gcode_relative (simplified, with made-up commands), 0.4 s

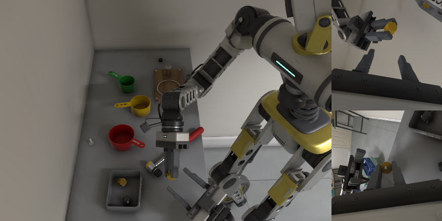R 471 6 128, 39 66 -64, 20 -74 -65, 24. L 477 60 168, 33 -93 17, 91 27 -32, 57. Base. Camera 749 478 991, -33 -59 -73, -88 48 0

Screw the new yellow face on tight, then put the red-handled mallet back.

T1 G91 G1 X20.9 Y-4.2 Z43.7 A27.1 B22.6 C0.2 S0.0
